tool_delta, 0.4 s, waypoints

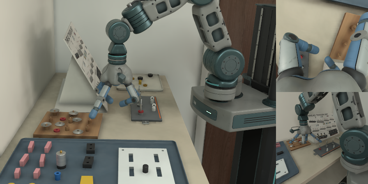R -56 443 1138, 0 100 0, -84 0 55, 29, tips 0 -23 127, 125 0 138, 0 24 128, -125 0 138. Base. Camera 504, 1 32 95, 100 -4 0

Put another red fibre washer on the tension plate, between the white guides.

R617526512500502498499t500500500i500500500m500500500r500500500 B500500500
